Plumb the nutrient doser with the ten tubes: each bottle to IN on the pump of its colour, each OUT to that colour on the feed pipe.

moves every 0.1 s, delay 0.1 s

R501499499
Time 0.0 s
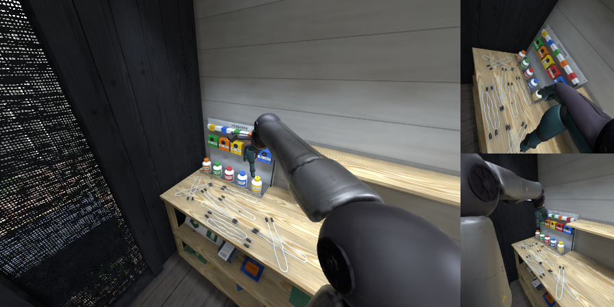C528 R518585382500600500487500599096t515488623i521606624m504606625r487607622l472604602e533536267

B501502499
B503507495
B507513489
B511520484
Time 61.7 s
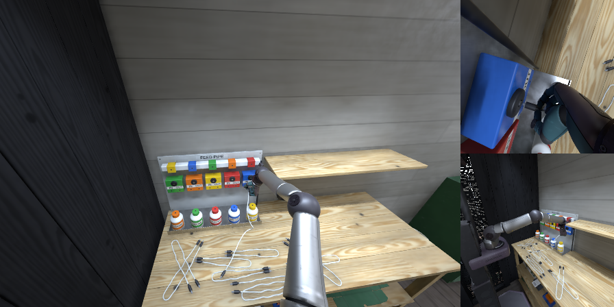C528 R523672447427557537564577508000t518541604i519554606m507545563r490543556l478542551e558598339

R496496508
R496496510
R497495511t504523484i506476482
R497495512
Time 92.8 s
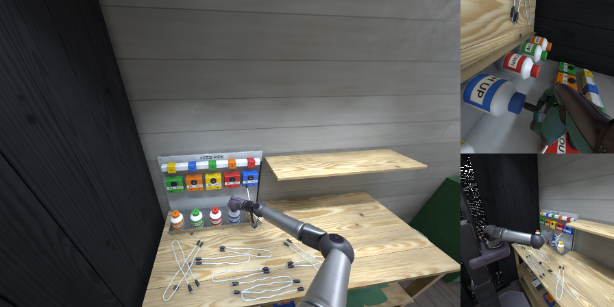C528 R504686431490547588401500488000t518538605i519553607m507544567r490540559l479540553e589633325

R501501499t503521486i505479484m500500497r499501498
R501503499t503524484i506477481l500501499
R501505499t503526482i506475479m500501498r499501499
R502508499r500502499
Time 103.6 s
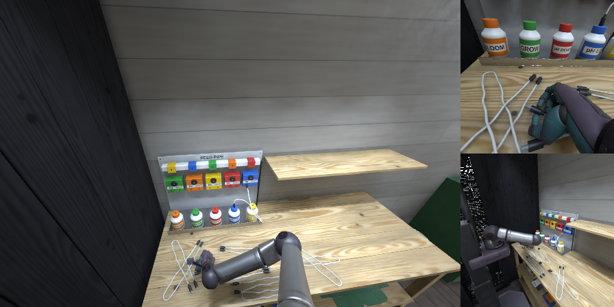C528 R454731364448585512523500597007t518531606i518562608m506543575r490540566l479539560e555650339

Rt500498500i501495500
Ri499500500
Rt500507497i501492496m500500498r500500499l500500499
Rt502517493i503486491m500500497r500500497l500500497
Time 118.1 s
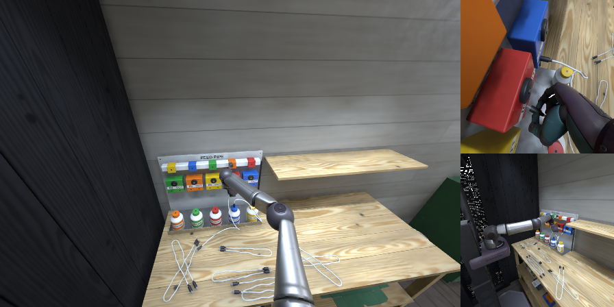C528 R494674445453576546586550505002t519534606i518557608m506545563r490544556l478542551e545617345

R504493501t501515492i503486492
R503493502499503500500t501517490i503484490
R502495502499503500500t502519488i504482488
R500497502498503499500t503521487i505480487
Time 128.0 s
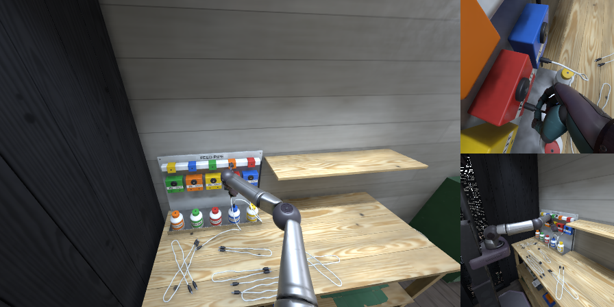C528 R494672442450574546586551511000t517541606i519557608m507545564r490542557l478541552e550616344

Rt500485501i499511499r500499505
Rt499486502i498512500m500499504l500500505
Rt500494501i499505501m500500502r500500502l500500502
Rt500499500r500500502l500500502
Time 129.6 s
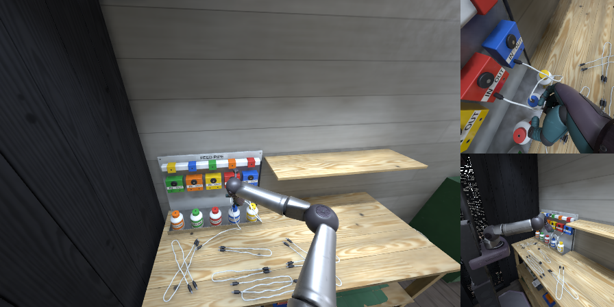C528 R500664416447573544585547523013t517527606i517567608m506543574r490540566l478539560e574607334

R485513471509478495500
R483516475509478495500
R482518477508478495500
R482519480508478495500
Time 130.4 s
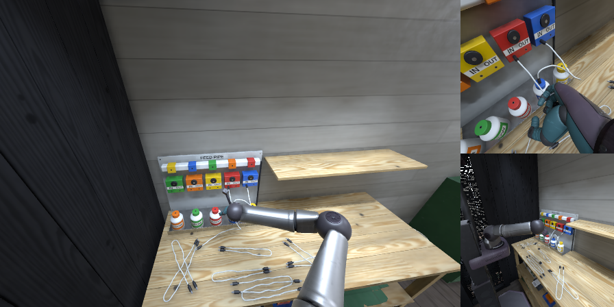C528 R488676400437572529565529570013t517527606i517567608m506543574r490540566l478539560e582610330

R481521487507478495500
R481521488507477495500
R481522488507477495500
R481522489506477496500
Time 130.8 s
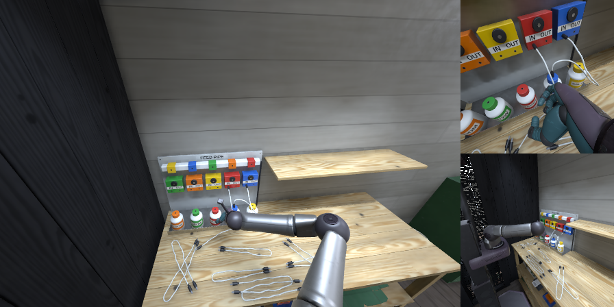C528 R482683396436574518546519587013t517527606i517567608m506543574r490540566l478539560e582614330

R481522490506478496500e496510504
R482522491506478496500e494508505
R482523491506477495500e492506506
R482523492505477496500e490503507
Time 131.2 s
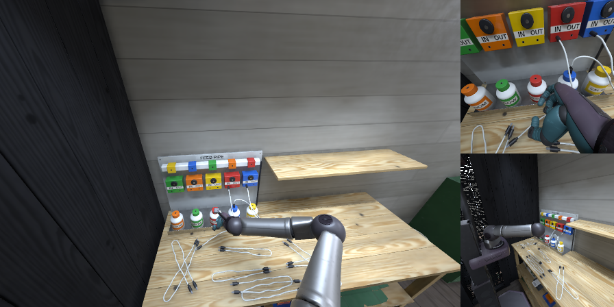C528 R475691392436577506522511597013t517527606i517567608m506543574r490540566l478539560e581617332

R482523492505477496500e485501509
R482523493505477496500e483498510
R482523493505477496500e480494511
R483523494504477497500e474491513
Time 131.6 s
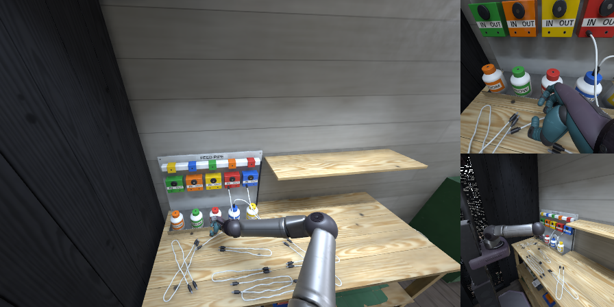C528 R469699389440580494496504600013t517527606i517567608m506543574r490540566l478539560e576617334

R483523494503477497500e469488514
R483524494503477497500e463486515
R484524495503476497500
R485525496503476497500
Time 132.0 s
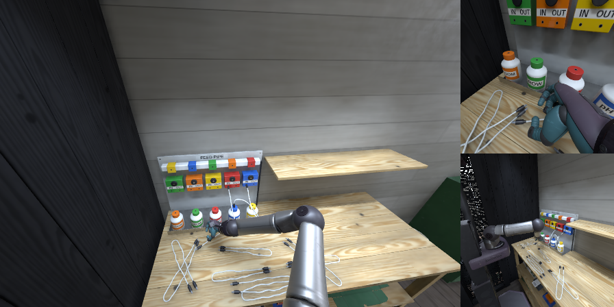C528 R463707387447582482469501595013t517527606i517567608m506543574r490540566l478539560e567613339

R486527496502477498500
R486532496502479498500
R488536496501482499500
R492528497501489499500
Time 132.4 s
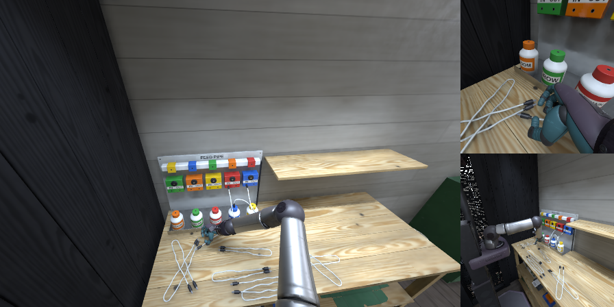C528 R459717386455584471445500584013t517527606i517567608m506543574r490540566l478539560e552611344

hold
hold
R500500498500499500500
R500500499
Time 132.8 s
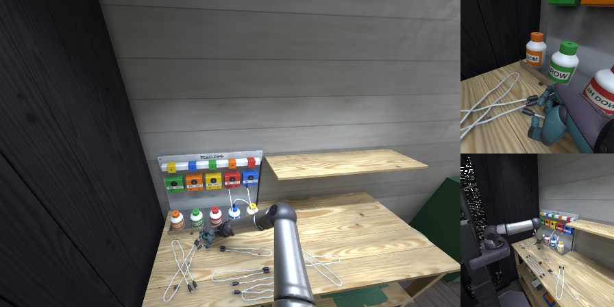C528 R457723385458585468439500580013t517527606i517567608m506543574r490540566l478539560e546616345

hold
hold
R495498504506500504500
R489497510511500509500
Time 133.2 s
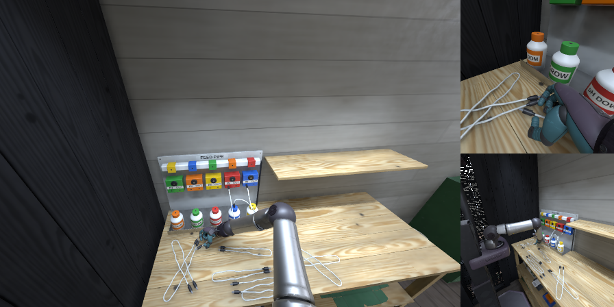C528 R457723385458585468439500579013t517527606i517567608m506543574r490540566l478539560e546616345

R485496515516500512500
R485495517517500514500
R484495517518500514500
R485497517517500513500
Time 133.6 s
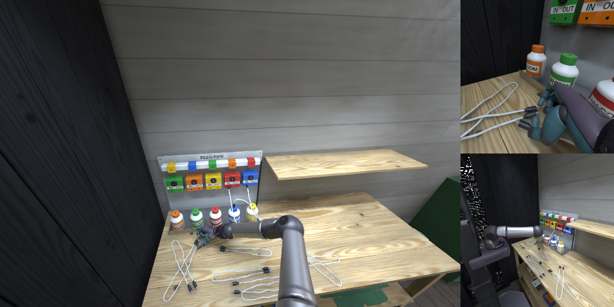C528 R451722390447583481440479577013t517527606i517567608m506543574r490540566l478539560e555631343

R488504510512500509500
R492512504
R496516499
R499515496
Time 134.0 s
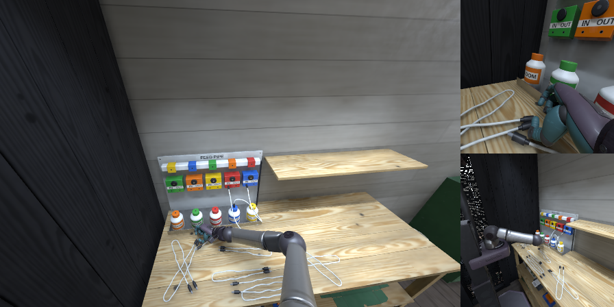C528 R447724394439579492442463573013t517527606i517567608m506543574r490540566l478539560e559649338

R506509491
R512504484
R517501478
R517498477
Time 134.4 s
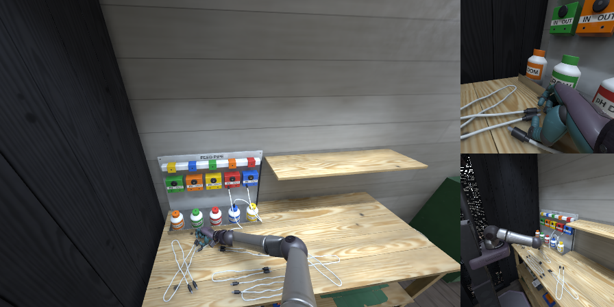C528 R449727391439579492442463573012t517528606i517567608m506543574r490540566l478539560e561653336

R513491483500500501500
R508485490499500500500
R508484491495500496500
R513488489489500491500
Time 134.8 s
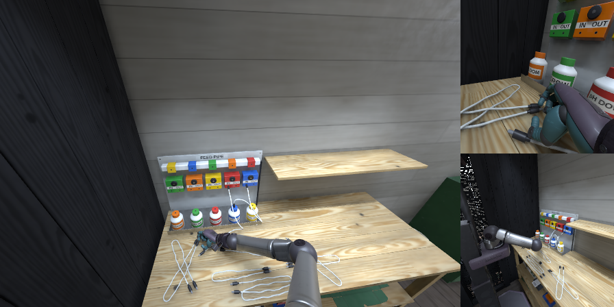C528 R453724386439579492443463573013t517528606i517567608m506543574r490540566l478539560e568654332

R517492486485499488500
R519494485483500487500
R520495485483500486500
R519494486484500487500e455422517
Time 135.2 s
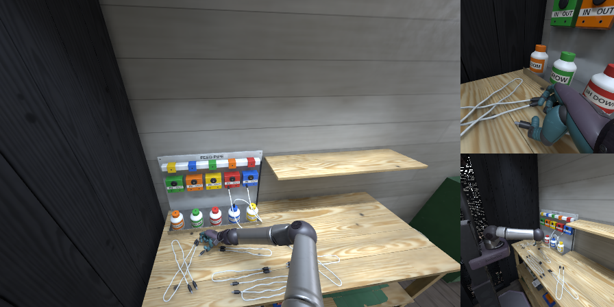C528 R459722381449583478439484578013t517528606i517567608m506543574r490540566l478539560e566634339

R515495491488500490500e462444511
Re476468505
hold
hold
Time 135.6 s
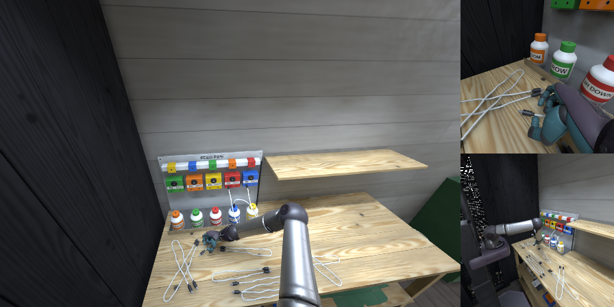C528 R464721378458585467438500579013t517528606i517567608m506543574r490540566l478539560e555614343

hold
hold
hold
hold
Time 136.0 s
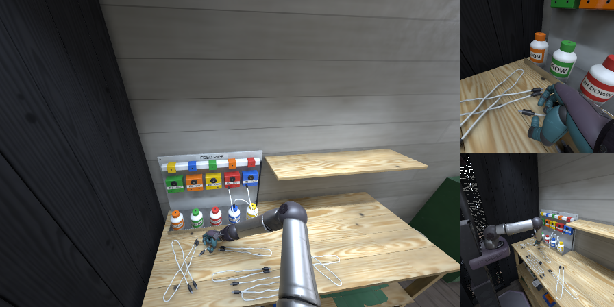C528 R464721378458585467438500579013t517528606i517567608m506543574r490540566l478539560e554613343

R495506497500496500500
R489513494500493500500
R485518492500490500500
R485519493501490500500
R488518494501492500500
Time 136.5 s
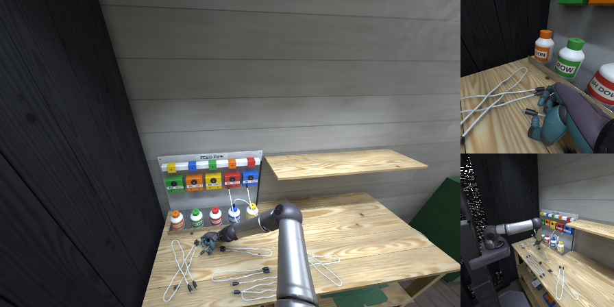C528 R461724376461585464433501575013t517528606i517567608m506543574r490540566l478539560e550616344

R493516495
R497511496
R499507498
hold
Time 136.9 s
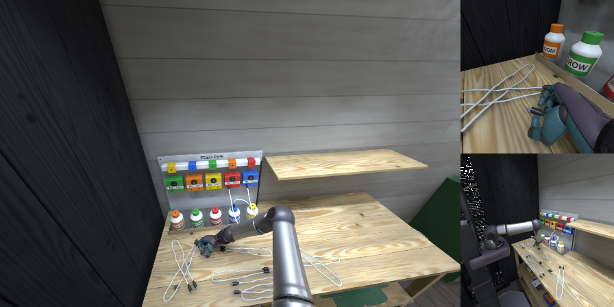C528 R458730375463585462428500570013t517528606i517567608m506543574r490540566l478539560e546620345

hold
hold
Rt500504500i501495500
hold
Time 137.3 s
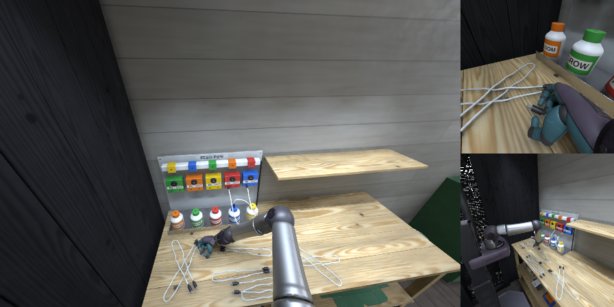C528 R457731375463585462428500570013t517528606i517567608m506543574r490540566l478539560e545621346

Rt500504500i501495500
Ri500495500
Rt500502500i500495500
Rt499498500i500495500
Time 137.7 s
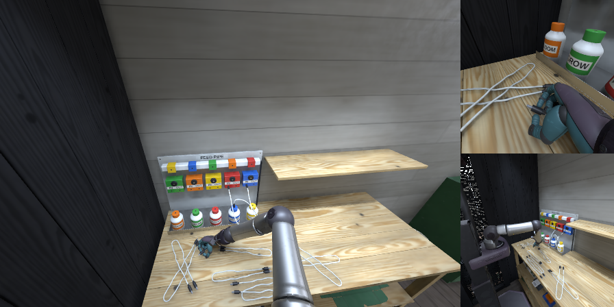C528 R457731375463585462428500570006t518531606i518562608m506543574r490540566l478539560e545621346

Rt500496500i501495500
Rt500503498i501496498l501500499
Rt501514494i502489493m500500497r500500498l501500497
Rt502522489i503483488r500500497
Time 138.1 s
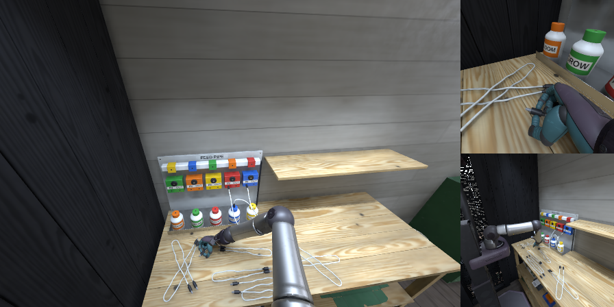C528 R457731375463585462428500570005t518530606i519557608m506543574r490540566l478539560e545621346

R501498499t502518492i503486491m500500497
R502497500t501512495i502489494m500500497r500500497l501500497
R504493502t501509496i501491496m500500497r500500497
R506489505t501510495m500500497
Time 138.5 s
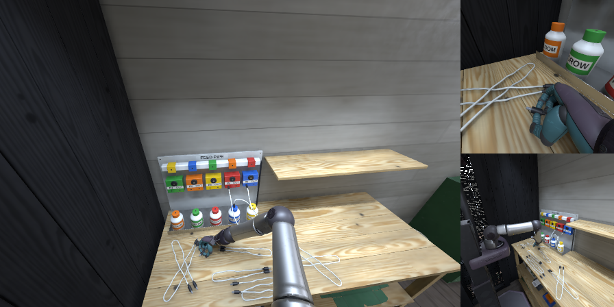C528 R458731375463585462428500570001t517534606i519556607m506543571r490540563l479539557e546621345

R508480507m500500497r500500497l500500498
R508469507
R507468505i502489494m500500497r500501497l500500498
R505477503e497478498
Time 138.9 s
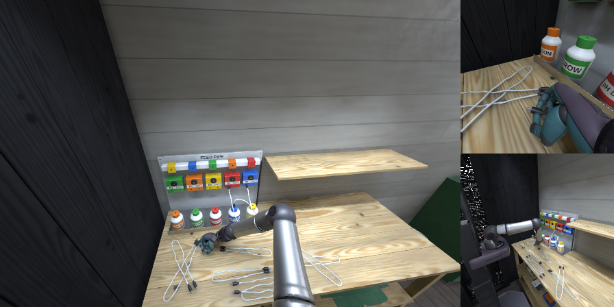C528 R460725377463585462428500570001t517534606i518557608m506544567r490540559l479539554e546616345

Rm500500497r500501498l500501498
hold
hold
Rm500502499r500501499l500501499
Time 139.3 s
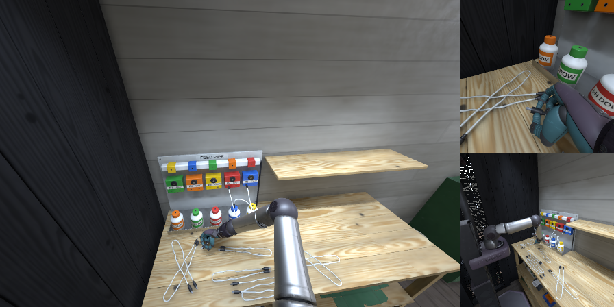C528 R461720378463585462428500570001t517534606i518557608m506544564r490541557l478540552e546610344

hold
R501497499t502512494i503488493m500501500r500502499
R501488499505499502500t502515492i503485491l500501500
R502479499510499504500i503485490
R503475500516497506500t502516491r499501500
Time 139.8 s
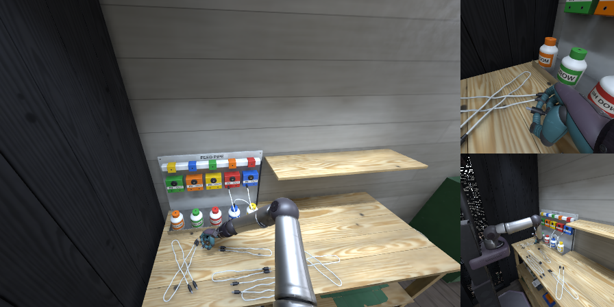C528 R461718378462585464428498569002t517534606i519557608m506545563r490542556l478542551e547610344

R504476501519496506500
R504479502521495506500
R504480504522494505500
R504480505522493505500
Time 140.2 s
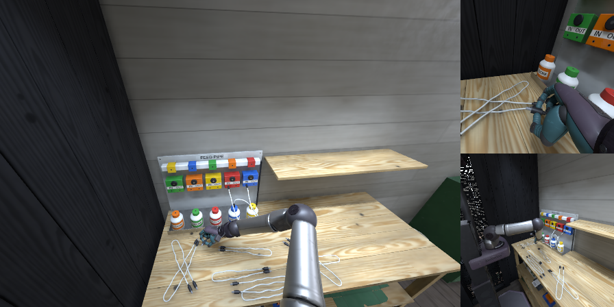C528 R461711379458589481426478563001t517535606i520557608m506545563r490543556l478542551e561613341

R504479507522493504500
R505478508522492502500
R505478509522492501500
R505478510522491499500
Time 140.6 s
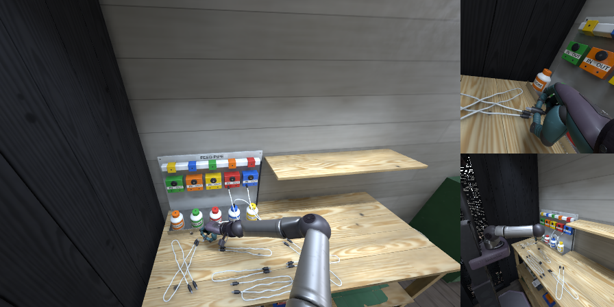C528 R463704383456590501422461549001t517535606i520557608m506545563r490543556l478542551e573621336

R505478511521491498500
R505477513521491496500
R505476514521491495500
R506477516521492493500
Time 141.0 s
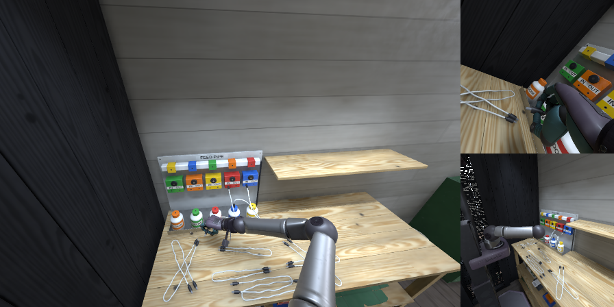C528 R464696387457589518416454529001t517535606i520557608m506545563r490543556l478542551e577622334

R506476517520493491500
R506476519520494489500
R505477519519495488500
R506478521519497487500
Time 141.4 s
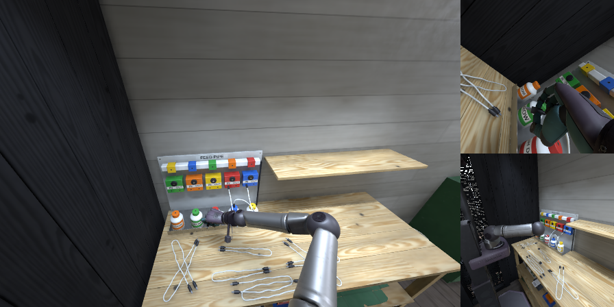C528 R466689394464586536410458512001t517535606i520557608m506545563r490543556l478542551e577616334

R506479521518499486500
R506480522518501485500
R506481523518502485500
R505482523518504485500
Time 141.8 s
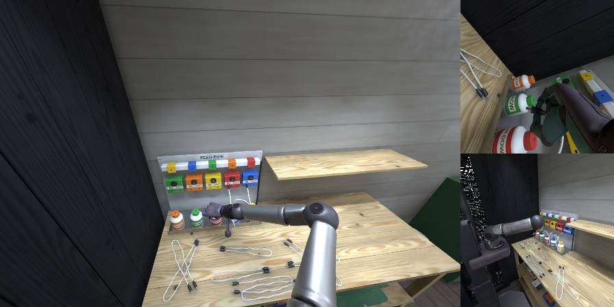C528 R469682403478582553404472503001t517535606i520557608m506545563r490543556l478542551e573605334

R506484524518505485500
R505486524518506486500
R506489526518507487500e478487505
R506494527519508488500
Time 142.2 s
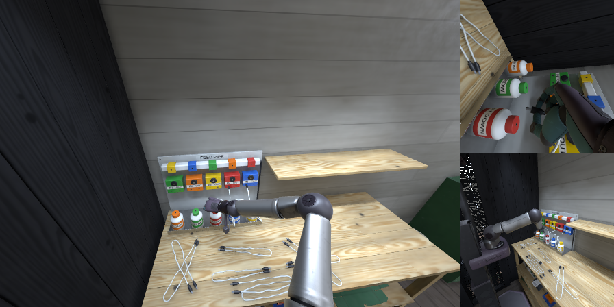C528 R471677412494571570401488504001t517535606i520557608m506545563r490543556l478542551e566595335

R506501527518508489500t503516492i502485491
R506515527515507491500
R505526526511505494500
R503524519
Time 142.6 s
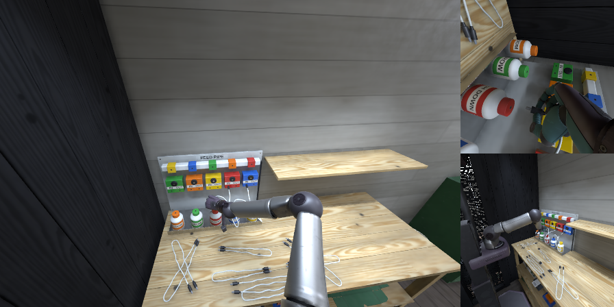C528 R474678422508557582401498511001t517535606i519557608m506545563r490543556l478542551e560596338

R502515510503501498500
R501504502
hold
hold
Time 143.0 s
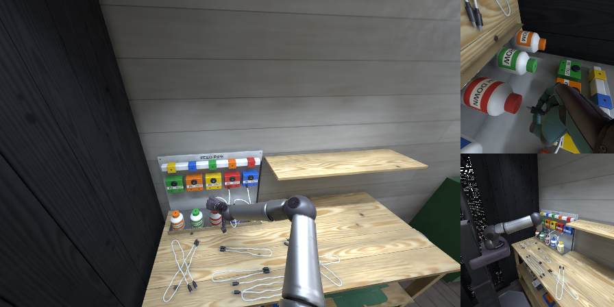C528 R474683426511553584401500513001t518535606i519557608m506545563r490543556l478542551e558603340

hold
hold
hold
R501499499
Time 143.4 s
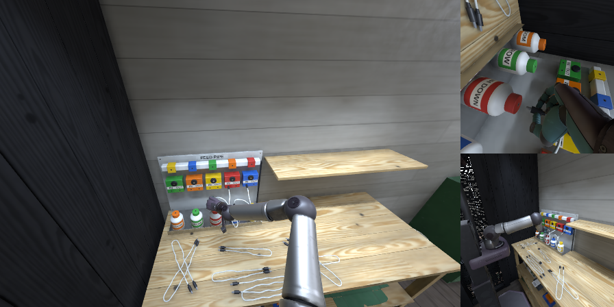C528 R474683426511553584401500513001t518535606i519557608m506545563r490543556l478542551e558603340

hold
hold
hold
hold
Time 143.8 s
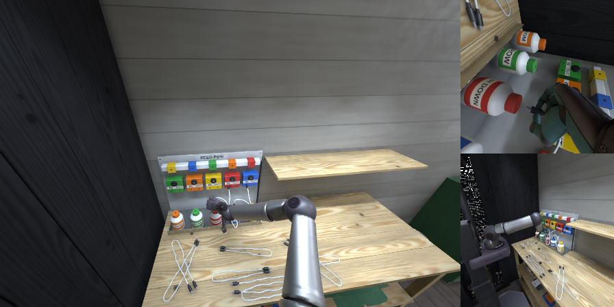C528 R474683426511553584401500513001t518535606i519557608m506545563r490543556l478542551e558603340

hold
hold
hold
hold
R500504500504500501500
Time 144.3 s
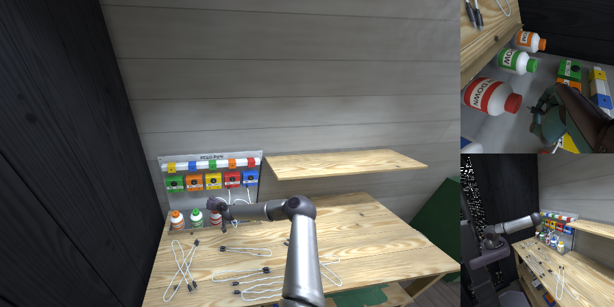C528 R474683426511553584401500513001t518535606i519557608m506545563r490543556l478542551e558603340

R499508501507500502500t503514493i503487493e514536502
R499512502510500503500t502513493i502488493e516547502
R500511503511500504500t502512494e516549500
R500509502i502489493e511538499
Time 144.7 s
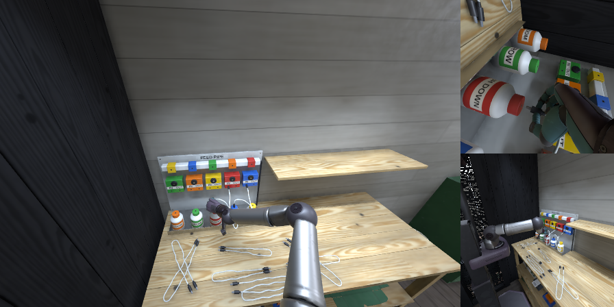C528 R474686426510547588401497513001t518534606i520557609m506545563r490543556l478542551e561611341

R501507500t501511494i498488493e506523499
R501505499t502511494i498489493
R500504499501500501500i502490494
R500504498501500502500t501511495
